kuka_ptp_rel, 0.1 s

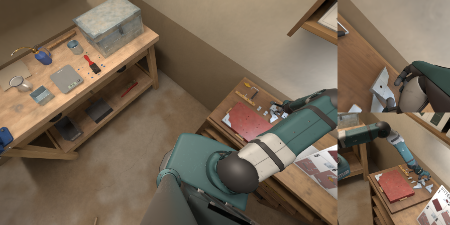R joints 33 71 79 -8 -9, 618 -346 44, -4 -9 -99, 91 -42 1, 19, tips 16 23 106, 17 70 108, 6 43 74. Torso joints 821. Camera -9 196 907, 33 15 -93, 41 -91 0

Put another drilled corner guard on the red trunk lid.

PTP_REL {A1 -0.05, A2 0.58, A3 -0.39, A4 -0.18, A5 0.04}
GRIP(17.5)
SET_thumb({thumb_x 0.5, thumb_y 2.0, thumb_z 0.0})
SET_index({index_x 0.6, index_y -2.4, index_z 0.1})
